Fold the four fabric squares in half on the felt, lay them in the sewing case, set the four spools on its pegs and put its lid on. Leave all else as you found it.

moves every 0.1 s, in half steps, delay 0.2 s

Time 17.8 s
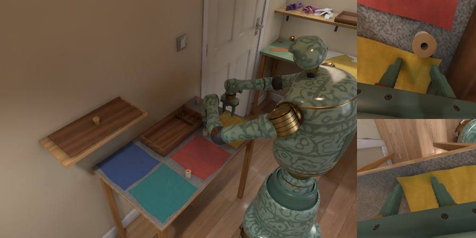C539 R578777596500600500575500433055e650722601 L543777559500600500426500567055e547723487

hold
R502502499 L500500500
R502504499 L500502500
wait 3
R500500500 L501504497
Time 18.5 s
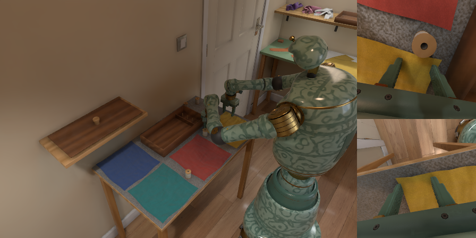C539 R578778596500600500575500433055e650722601 L542777559500600500426500567055e548723487

R500502500
L500506500
hold
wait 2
R500502500
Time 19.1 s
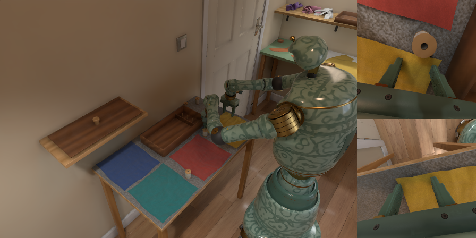C539 R578778596500600500575500433055e650723601 L542777559499600500426499567054e548723486

R500504500
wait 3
R498502501
hold
R500502500
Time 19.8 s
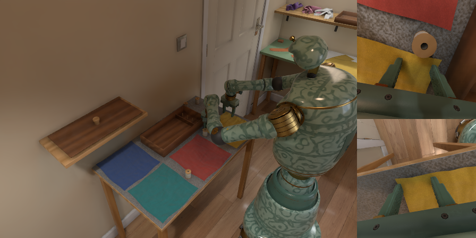C539 R578779596500600500575500433055e650723601 L542777559499600500426499567054e548723486

hold
hold
R500502500500500500495 L502504499499500498496
hold
L501504497499500498497
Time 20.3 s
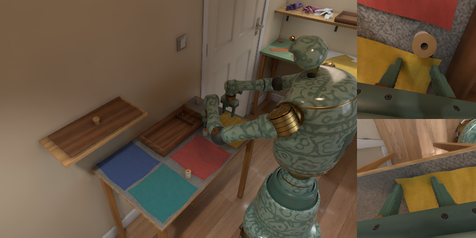C539 R578779596500600500575500433051e650723601 L542777559499600500426499567051e548723486

hold
R500502500500500500495 L502504499499500498497
hold
R500502500501500502497 L501504497497500499497
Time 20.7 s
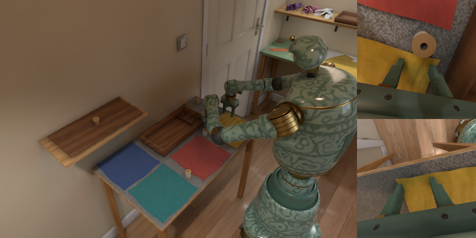C539 R578779596500600500575500433046e650723601 L542777559499600500426499567046e547723486

L501504497497500499490
R500502500500500500497 L503504496499500498497
hold
hold
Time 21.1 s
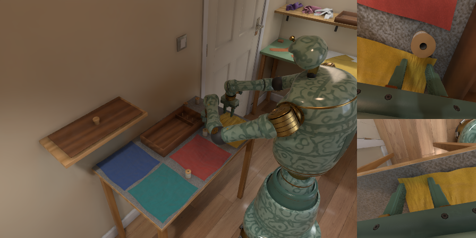C539 R578779596500600500575500433041e650723601 L542777559500600500425500567039e547723486

hold
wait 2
R500502500500500500494 L500504500498500501495
hold
L502504499499500498500
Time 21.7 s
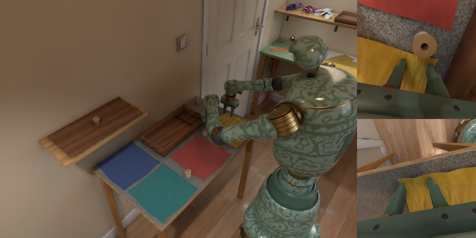C539 R578779596500600500575500433037e650723601 L542777559499600500425499567035e547723486

hold
R501502502501500502495 L502504499499500498495
hold
hold
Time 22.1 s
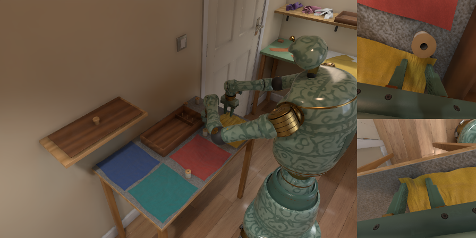C539 R578779596500600500575500434031e650723601 L542777559500600500425500567030e548723487

hold
R500502500500500500495 L503504496499500498495
hold
R498504501502500499497 L501504497500500500497
hold
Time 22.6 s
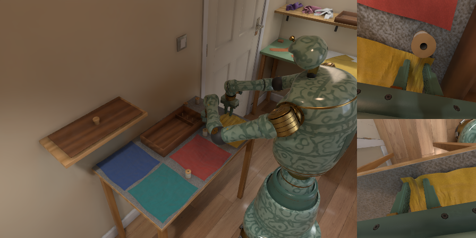C539 R578779596500600500575500433026e650723601 L542777559500600500425500566026e547723486

R501502502
hold
L502504499497500499500
hold
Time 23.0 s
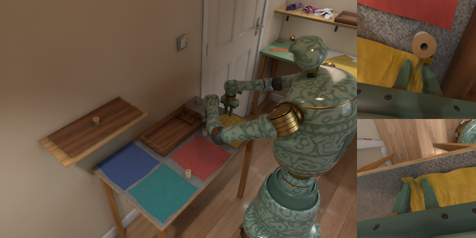C539 R578779596500600500575500433023e650723601 L542777559499600501425499566023e547723486

R501504502500500500503
hold
hold
R500502500500500500494 L501504497499500498497
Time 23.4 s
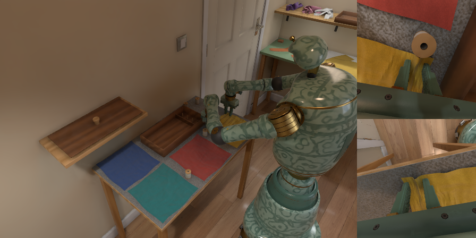C539 R578779596500600500575500434026e650723601 L542777559499600500425500566023e548723487

hold
L502504499500500500497
hold
R500504500501500502495 L501504497499500498497
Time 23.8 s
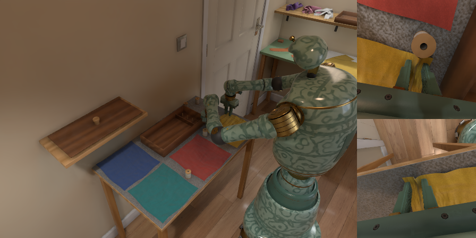C539 R578779596500600500575500434020e650723600 L542777559500600500425500566018e547723487

hold
L502504499500500500497
hold
R503504501500500500495 L501504497498500501497
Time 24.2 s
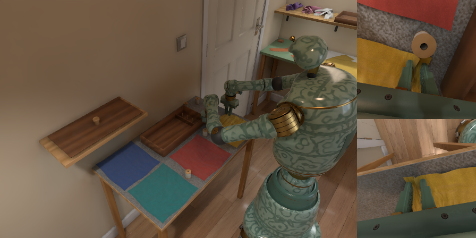C539 R578779596500600500575500434016e650723601 L542777559500600500425500566013e547723486

hold
R501504502500502500497 L502504499499500498497
hold
R501504502500500500497 L502504499499500498497
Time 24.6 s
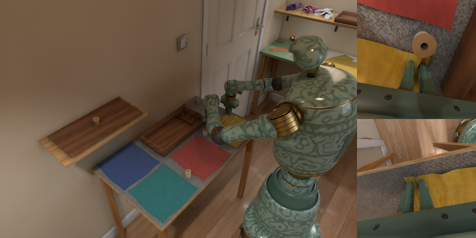C539 R578779596500600500574500433008e650723601 L542777559500600500425500566007e547723486

hold
R499502503500500500505 L499504498500500500505
R499502503500500500495 L499504498500500500495
R500504500
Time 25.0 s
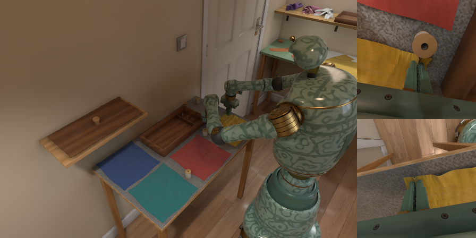C539 R578779596500600500574500433004e650723601 L543777559500600500425500566003e547723486

hold
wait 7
R502494499 L500494500
R502484499 L501484497
R504476498 L503476496
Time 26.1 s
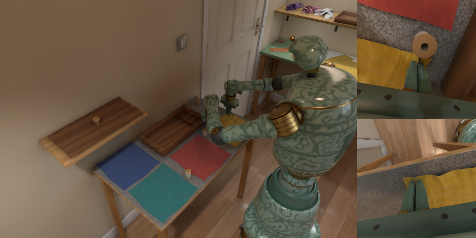C539 R578779596500600500575500433002e650723601 L543777559500600500425500566002e547723486

R504474495 L504474495
R506474494 L504474495
R506472494e503496505 L506472494
R510470492 L510470492
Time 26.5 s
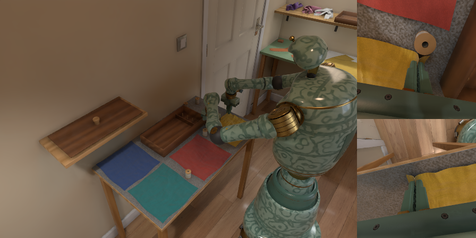C539 R579774596500600500575500433002e651721603 L543772558500600500425500566002e545721486

R512468489 L512468489
R515466485 L515466485
R520466482 L517466481498500501500
R525464479 L522464478
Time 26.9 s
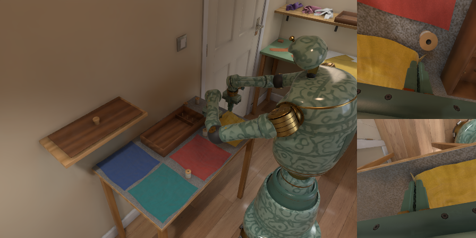C539 R580767594499600500575501433002e652719605 L545766556500600500425500566002e543718484

R524464478 L523464480
R515478485 L516476487
hold
hold
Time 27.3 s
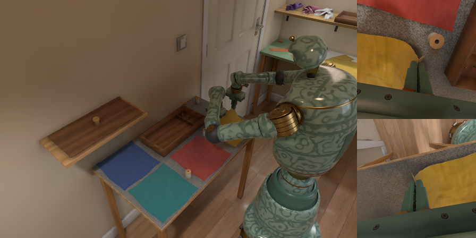C539 R585760590499600500575501433002e655716608 L550759552499600500425500566002e540715482

hold
R502498499
hold
R504496495503500501500 L506496494503500501500e502508495
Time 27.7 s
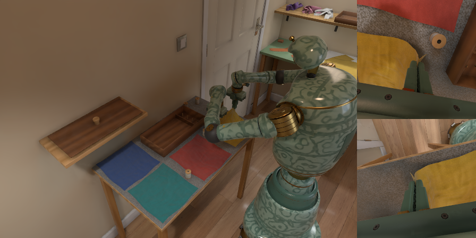C539 R585760590500600500575500433002e654716608 L550758552500600499425500566002e540714482

R510490490505500504500 L513490486505500504500
R516488484506500506500 L521486479507500508500
R519490480507500508500 L524488478507500508500
R521494479509500509500 L522494478508500510500
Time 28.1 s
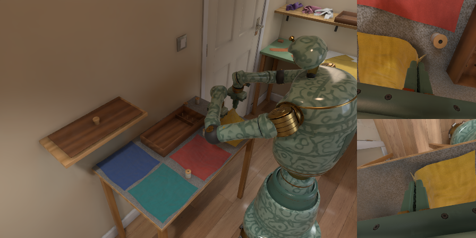C539 R587759588497600503574504433002e656716609 L552757550497600502425497566002e539715479

R521496479509500509500 L524498478509500509500
R521500477510500510500 L526500477510500510500
R524506478511500512500 L526502477511500512500
R528512476513500516500e532528492 L527510474513500516500
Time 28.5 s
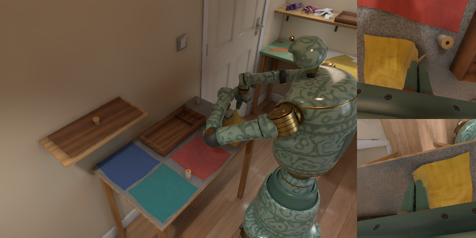C539 R591757584491599509574513434002e660717610 L557756546491599508426487566002e538716474

R528516476516500516500 L527516474516500516500
R528522476516500516500 L528520476516500516500
R526524477515500515500 L526520477514500517500e519534473
R522524478515498515500 L522522478514500517500
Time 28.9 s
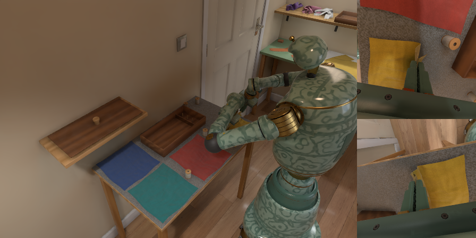C539 R596760579479596519571528436002e667723609 L562759541479596519428472564002e540721468

R522524481516498516500 L522524481515500515500
R518526483516500516500 L520526482515500515500
R516528484513500516500 L516526484513500516500
R516530487513500516500 L516528487513500516500
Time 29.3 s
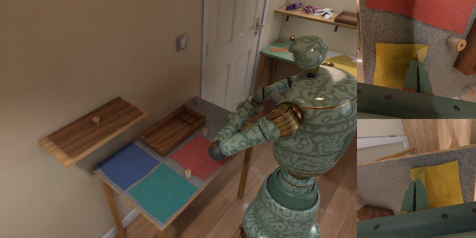C539 R601765575468590529567543440002e674729605 L567764536468590528432457560002e544728462

R514532488515500515500 L516530487513500516500
R510524490511500512500 L510524490511500512500
R506512494 L504512495
hold
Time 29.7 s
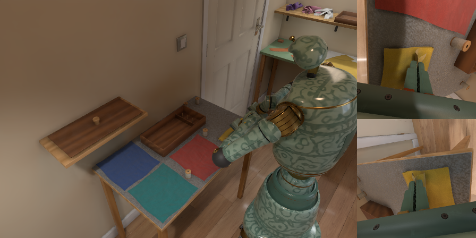C539 R604772572459583538562556445002e679733602 L570770533458583536438444556002e548732457

hold
hold
hold
R506500494 L506500494
R512502489 L512502489
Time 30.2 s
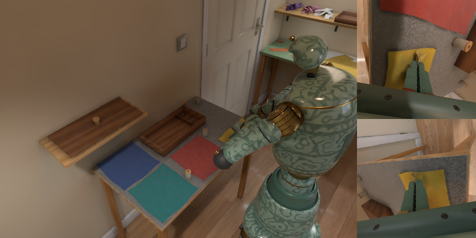C539 R605773572457582538561557445002e679733602 L571771533457582538439443555002e548732457

R514502488 L516500487
R512500489500500500511 L512500489500500500511
R509500491 L509500491
R509500491500500500517 L507498492500500500513
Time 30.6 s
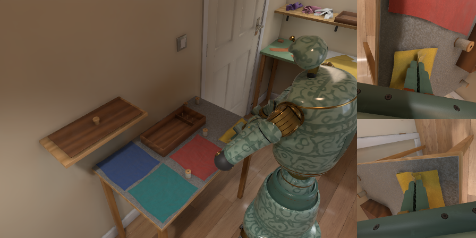C539 R607773569457582538561557445009e681734601 L573771531457582538439443555013e550734456

R508498493 L508496493
R506496494500500500514 L506496494500500500514
R504494495 L504496495
R503494496 L503494496
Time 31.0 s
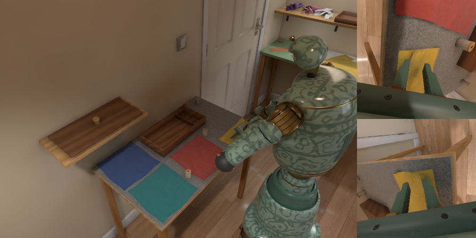C539 R609773568457582538561557445040e681735600 L575771530457582538439443555040e551735455

R502496499 L504496498
hold
R500498500
hold
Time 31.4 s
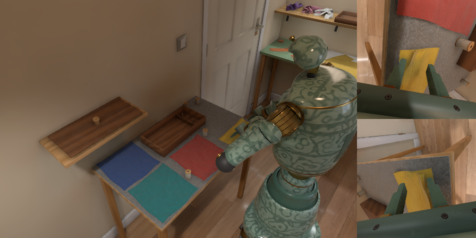C539 R609772568457582538561557445040e682735600 L575770529457582538439443555040e551735455

R499498498 L499496503
R485490494 L502488515
R469480490 L504480528
R464480493 L500482530
R469486501 L494488526
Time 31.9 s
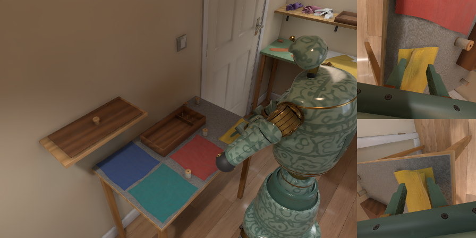C539 R608771567457582538561557445040e680736599 L575769531457582538439443555040e551735456

R475494512 L486496524
R477500517 L480502522
R482506517 L480506518
R484508513e489488513 L484508513e485486506
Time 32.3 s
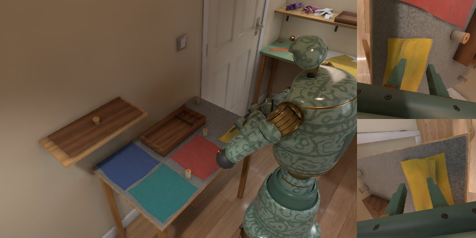C539 R600768568457582538561557445040e674736598 L573767537457582538439443555040e551735462

R492510507 L492508507
R497510504 L498510501
R500512500 L502512499
R502514499 L502514499
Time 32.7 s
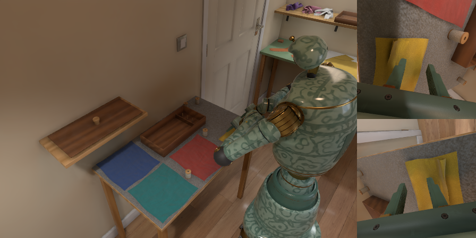C539 R598771570457582538561557445040e673734599 L570769540457582538439443555040e549733463

hold
hold
hold
hold
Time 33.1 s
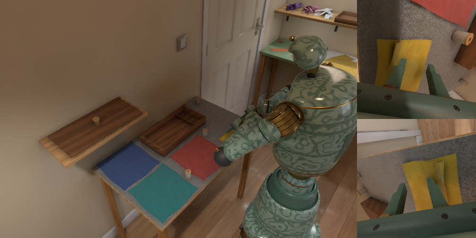C539 R598773570457582538561557445040e673734599 L570771539457582538439443555040e550733462

R500502500 L500502500
L500504500
R500502500
hold
hold
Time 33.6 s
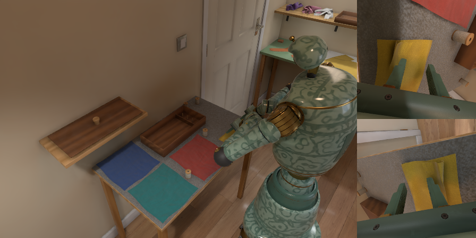C539 R598773570457582538561557445040e673734599 L570772540457582538439443555040e549733462

hold
R502500499
R502502499 L500502500
hold
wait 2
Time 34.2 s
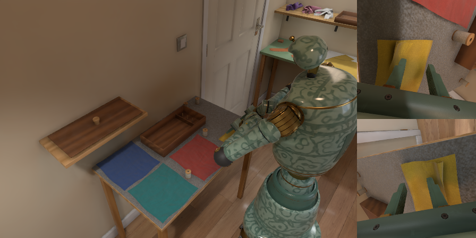C539 R598774570457582538561557445040e673734599 L570772540457582538439443555040e549733462

L502502499
hold
L500502500
hold
hold
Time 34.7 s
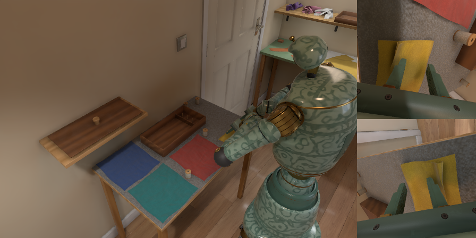C539 R598774570457582538561557445040e673734599 L570773540457582538439443555040e550734462

hold
L502500499
L502502499
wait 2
L500500500
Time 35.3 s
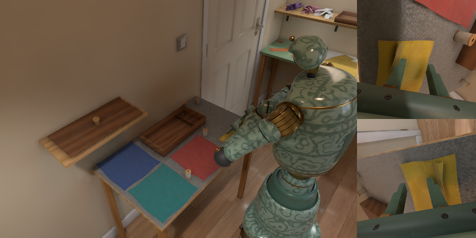C539 R598774570457582538561557445040e673734599 L570773540457582538439443555040e550734462

hold
hold
L502500499
L502502499
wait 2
R504500495 L504500495
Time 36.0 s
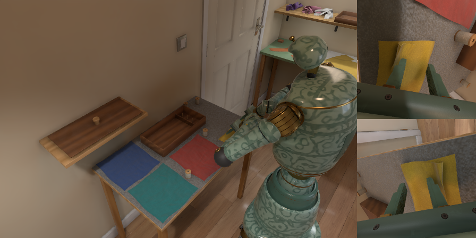C539 R598774570457582538561557445040e673734599 L570773539457582538439443555040e550734462

R509500491 L509500491
R512502489 L512500489
R512502489 L512500489
R512502489 L510500490
R512502489 L510500490
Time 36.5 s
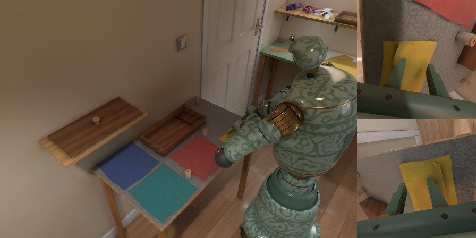C539 R599774569457582538561558445040e674735598 L572773538457582538439443555040e551735461

R512502489 L510498490
R512502489 L511498491
L508500493
hold
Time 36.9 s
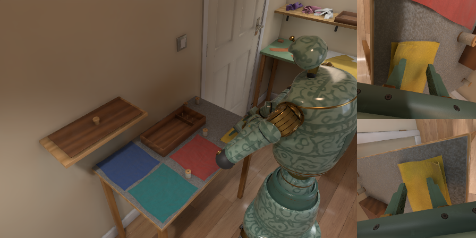C539 R602774567457582538561558445040e676737597 L574773536457582538439443555040e552736460

hold
hold
R503492496 L500490500
R503484496 L500480500
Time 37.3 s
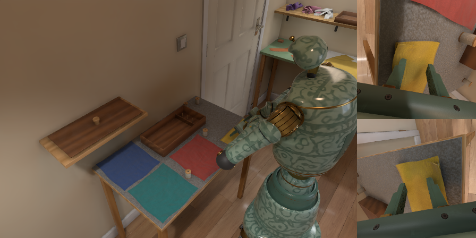C539 R602774566457582538561558445040e676737597 L575773535457582538439443555040e552736460

R500478500 L500478500
R499480503 L498480501
R501482506496500493500 L494480501495500496500e492492507
R501484511491500487500 L488480500489500488500
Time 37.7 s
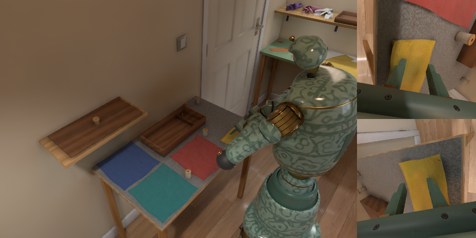C539 R602770566457582538561557445040e676737597 L575769535457582538439443555040e553736460

R502486517482500480500 L478484498482500480500
R504488523477500474500e488474527 L474486498477500474500
R502490524474500473500 L475490500474500473500
R498492522475502475500 L480492502474500473500
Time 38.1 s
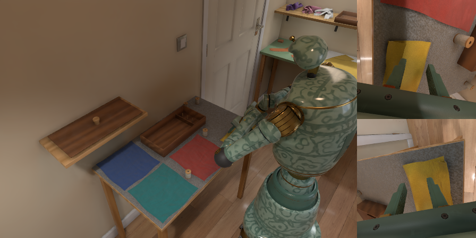C539 R603767570469591528568541440040e674734600 L571766535469591527432459561040e548732462

R496498514478502476500 L487496505478500476500
R495500507481500478500 L492500507482500480500
R494502506483500482500 L492504507483500482500
R494504506484500484500 L494506506483500482500
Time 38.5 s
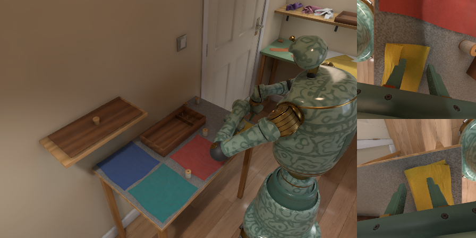C539 R602767573487598513573518435040e669729604 L568765536486598512427482566040e544727466

R494508506484500484500 L496508505486500483500
R493510504485500485500 L496510505488500486500
R496506502 L496506502492500490500
hold
